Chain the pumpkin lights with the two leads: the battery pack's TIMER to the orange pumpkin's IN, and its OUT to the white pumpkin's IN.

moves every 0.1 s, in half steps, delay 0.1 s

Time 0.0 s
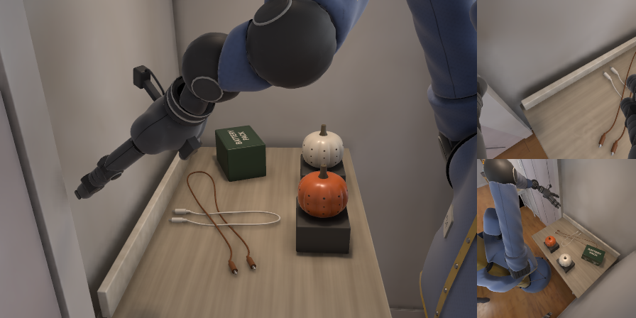C525 R457577403448568552567496574152t500408677i515590678m485590678e564477440

R501498498
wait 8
R503498500t500501500i500499500m500499500
R504498501t500509500i500491500m500491500
R506498502t500512500i500488500m500488500
Rt500511499i500489499m500489499
Rt500508499i500490499m500490499
Rt500507500i500489500m500489500
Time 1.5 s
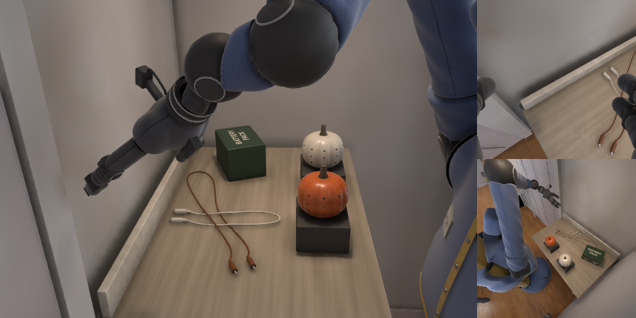C525 R458577404448568552567496574136t500420677i515578678m485578678e565476440

Rt500506500i500488500m500488500
Rt500506500i500488500m500488500
Rt500507500i500488500m500488500
R504496498t500508500i500488500m500488500
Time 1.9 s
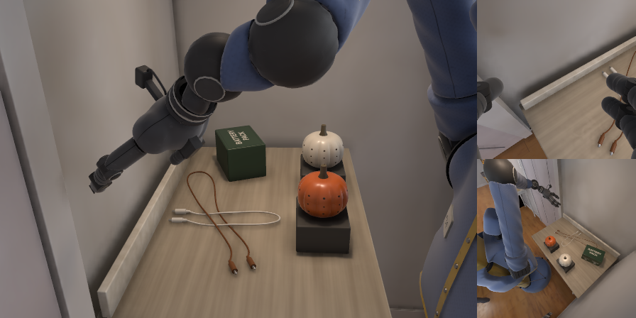C525 R458577404448568552567496574114t500428677i515565678m485565678e565476440

R504494498t500508500i500488500m500488500
Rt500509500i500488499m500488499
Rt500509500i500488493m500488493
Rt500510500i500488488m500488488
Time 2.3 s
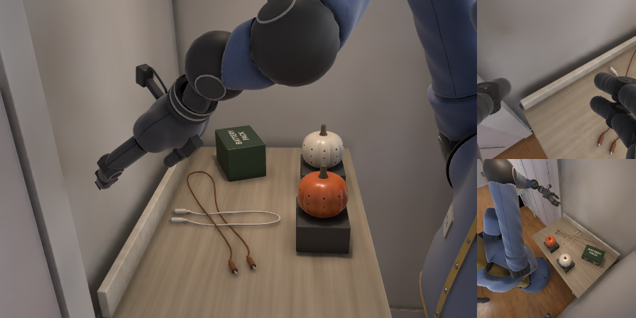C525 R458576404448568552567496574090t500437677i515550678m485550678e565476440

Rt500510500i500487484m500487484
Rt500510498i500489488m500489488 B499501498
Rt500511491i500490494m500490494 B497506491
R504498498t500512486i500491498m500491498 B493512481
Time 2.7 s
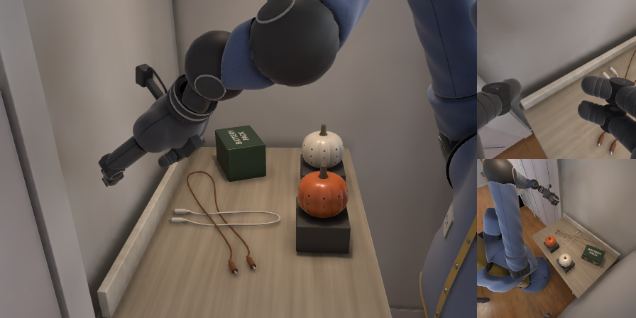C525 R458576404448568552568496574061t500450676i515533662m485533662e565476440

Rt500512485i500495500m500495500 B489519471
Rt500511490i500495500m500495500 B486526460
Rt500508495 B483532451
Rt500507499i500497500m500497500 B480538443
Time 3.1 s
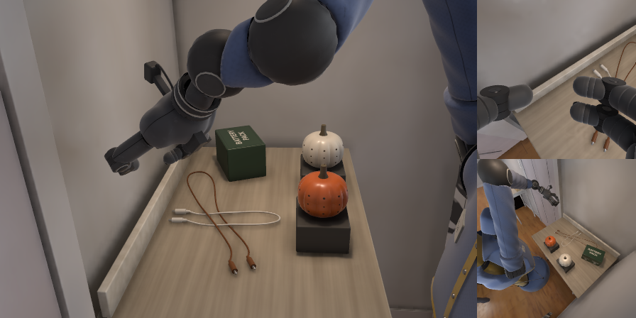C525 R461576410452568556573496568038t500465660i515525660m485525660e571476437

Rt500505500 B478543435
Rt500506500 B476547429
Rt500504499i500499499m500499499 B475550424
Rt500502500i500499500m500499500 B474552421
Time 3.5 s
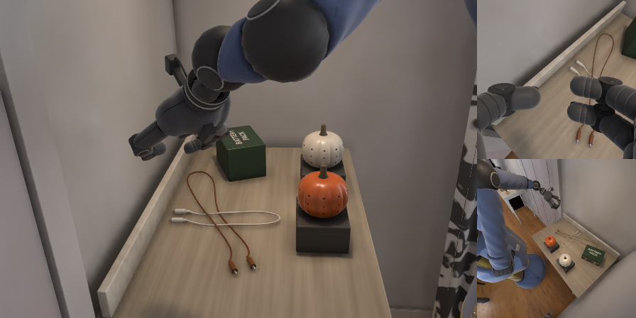C525 R470576422464568564585496553027t500473659i515523660m485523660e582476428

Rt500501499i500498499m500498499 B473553420
Rt500504498i500496499m500496499 B473553420
Rt500501500i500501500m500501500 B474553421
B475551423
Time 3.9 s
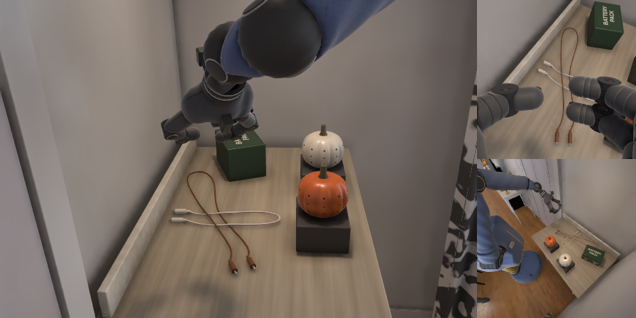C525 R483576434480568570595496531022t500476658i515521659m485521659e594476414

B476547428
B477543434
B479539441
B482534449
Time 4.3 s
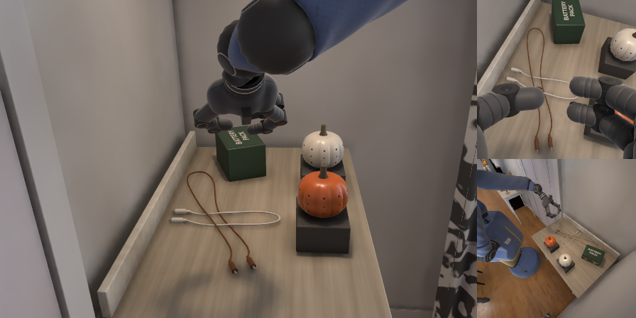C525 R498576442496568573599496510024t500476658i515522660m485522660e602476399

B486528458
B489521468
B492514479
B496507490
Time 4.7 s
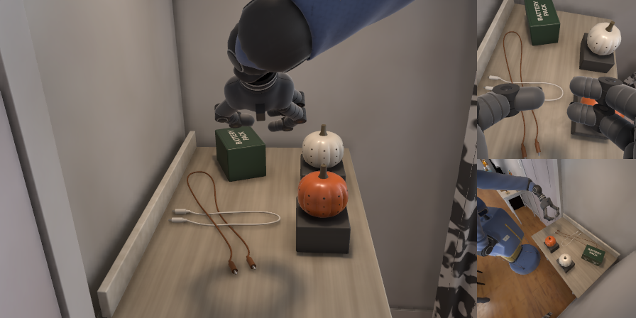C525 R507576446505568573600496497024t500476658i515522660m485522660e605476389

hold
hold
hold
hold
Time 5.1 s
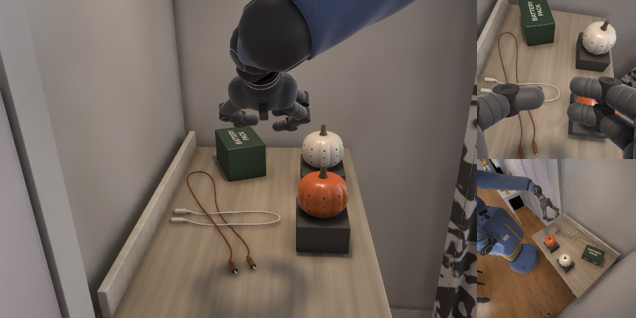C525 R509576446507568573600496495024t500476658i515522660m485522660e605476387

hold
hold
R498506496491496506500
R495514496480492510500
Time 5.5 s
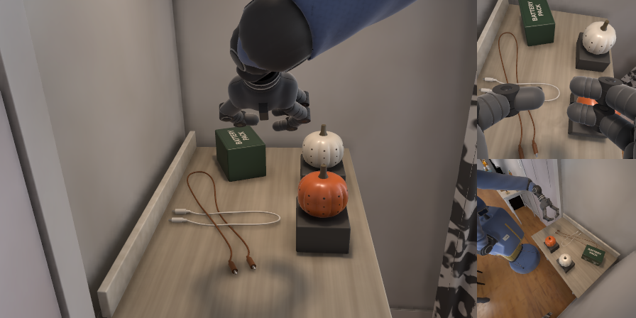C525 R509576446507568573600496495024t500476658i515522660m485522660e605476387

R496526499468488516500
R492540494459482522500
R487554491454478526500
R482568484451474526500
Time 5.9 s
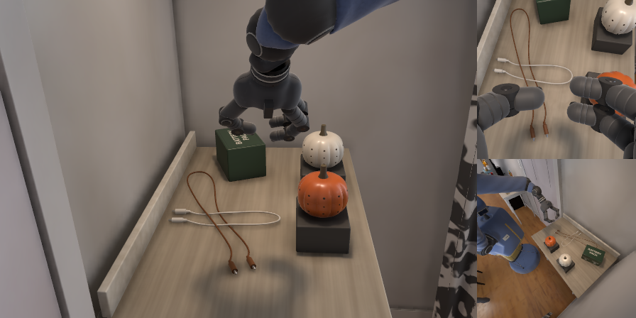C525 R507583445493582557600507504024t500476658i515523660m485523660e617477407

R474586478456472523500e562570659
R467600474467472515500e526576628
R460606466473474503500e482572593
R459606465477478491500
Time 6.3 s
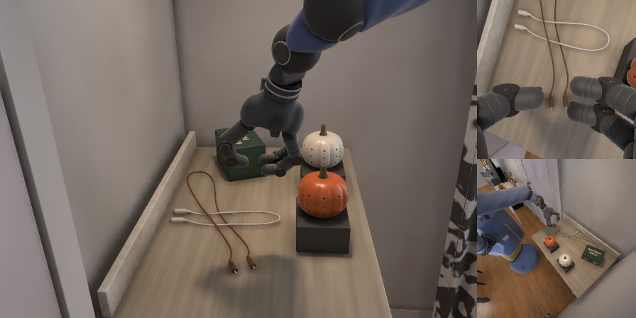C525 R501601440472592528596524517024t500476658i515523660m485523660e629490438

R462598467478480479500
R466588472477484471500
R471570479478488469500
R479554485480490470500
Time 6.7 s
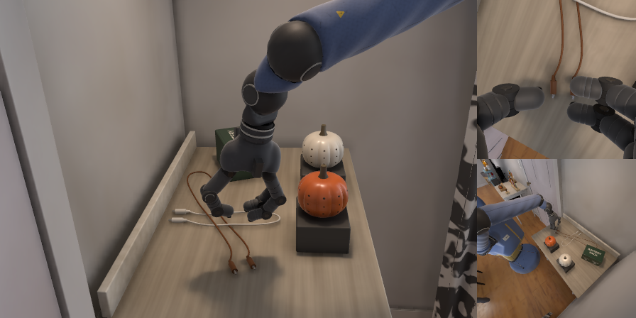C525 R493622434483598508595514527024t500476658i515523660m485523660e613503446

R487536488485492477500
R490524490489496485500
R493512492494498491500
hold
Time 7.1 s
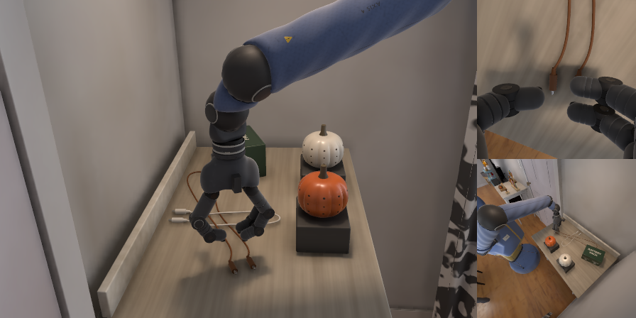C525 R490632431500600496595501532024t500476658i515523660m485523660e598509444

hold
hold
R501508498
R500518497e494508505
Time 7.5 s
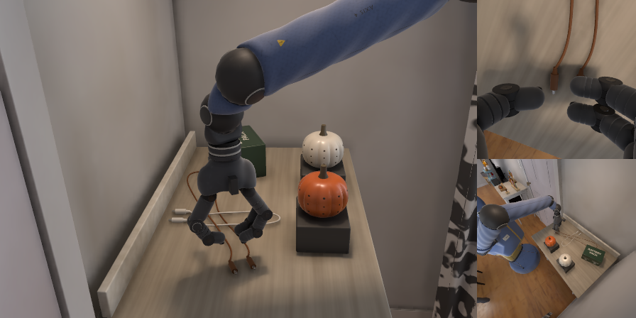C525 R490632430502600495595500532024t500476658i515523660m485523660e597510444

R500524497e492512507
R501522496e494514508
R501522496e493516510
R501522496e492516511
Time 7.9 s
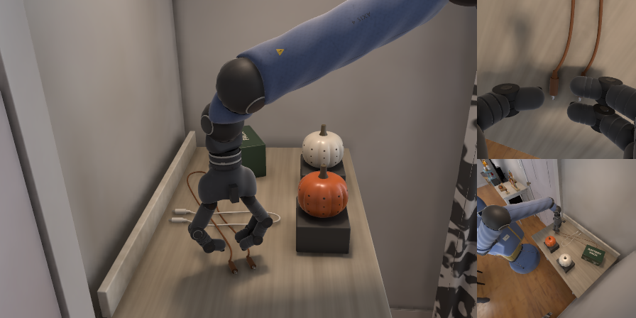C525 R490637430502600495595500532024t500476658i515523660m485523660e596512445

R501524496500502500500e492516511
R500524497
R500522497
R498520496
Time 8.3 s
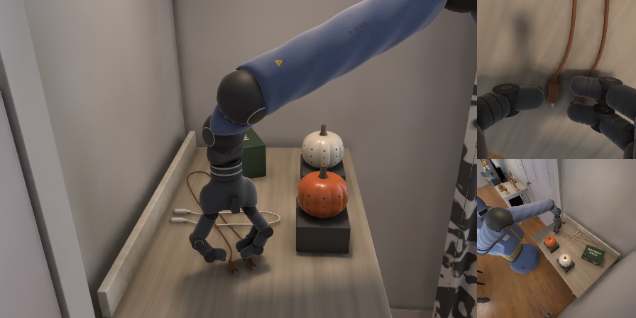C525 R490642430502600495595500531024t500476658i515523660m485523660e594515447

R492516497
R486510495
R480504493
R478502489
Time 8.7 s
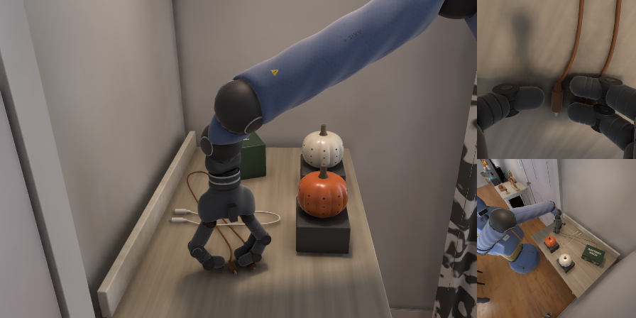C525 R489646429502600495595500531024t500476658i515523660m485523660e592517447

R483506493
R490512497
R496510499
hold
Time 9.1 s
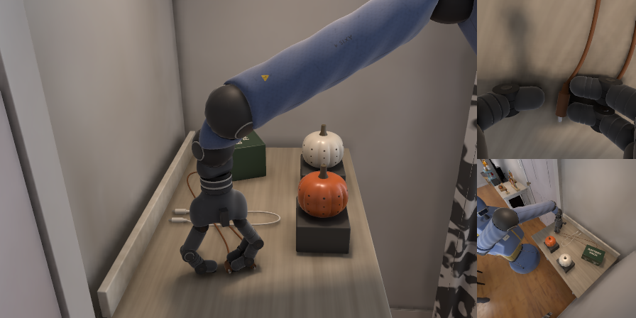C525 R485648428502600495595500531024t500476658i515523660m485522659e588519446

Ri500500501m500501501
hold
Rm500501502
R503500500500510503500i500500502
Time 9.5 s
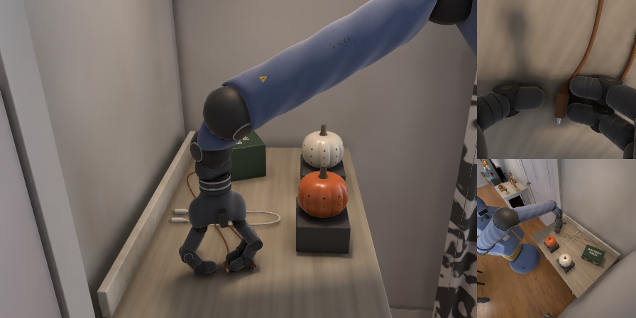C525 R485648428502600495595499531023t500476658i515523659m485522659e588519445

R503496500500518503500m500502502
R506494502499518502500
R506494502499514502500m500500499
R504494501500508500500i500501500
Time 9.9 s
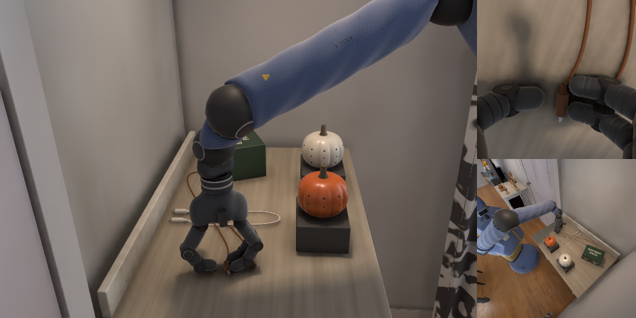C525 R485648429501600495598500522024t500476658i515522661m485523661e589520447

R501496498i500500499
hold
Rt500504500i500495499m500496500
Rt500505500i500495500m500495500
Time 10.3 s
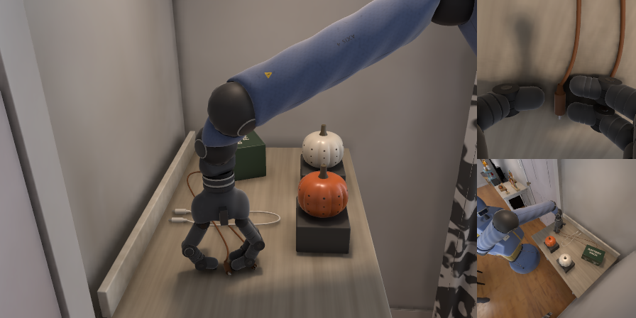C525 R486647429501600495598500519024t500476658i515522660m485522660e590520448

Ri500495500m500495500
Rt500503500i500495500m500495500
Rt500503500i500495500m500495500
Rt500503500i500495500m500495500
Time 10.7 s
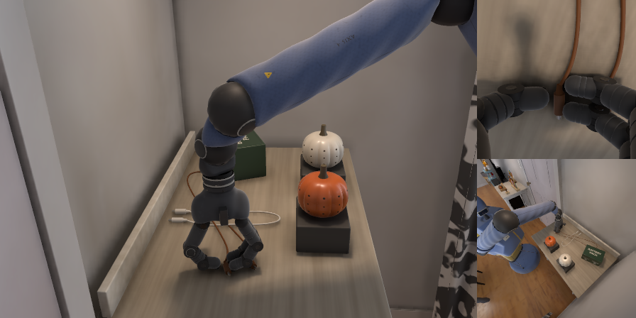C525 R486647429501600495598500519014t500481658i515517660m485517660e590520448

Rt500504500i500495500m500495500
Rt500504500i500495500m500495500
Rt500501500i500495500m500499500
Rt500499500i500494500
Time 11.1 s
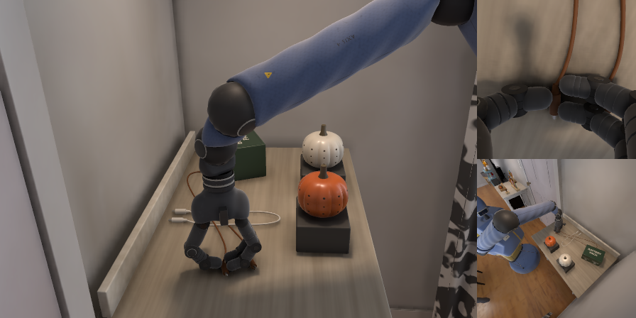C525 R486647429501600495598500519005t500484659i515512661m485512660e590520448

Ri500494499m500501499
Ri500493499
Rt500502499i500498498m500498499
Rt500504498i500498498m500496499
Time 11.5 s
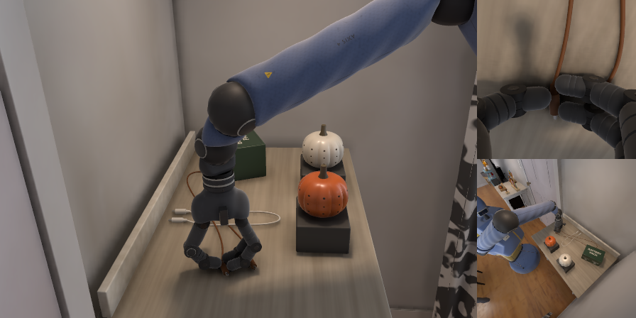C525 R486647429501600495598500519005t500483659i515507661m485513660e590520448

Rt500505498
hold
hold
R500492497i500497498
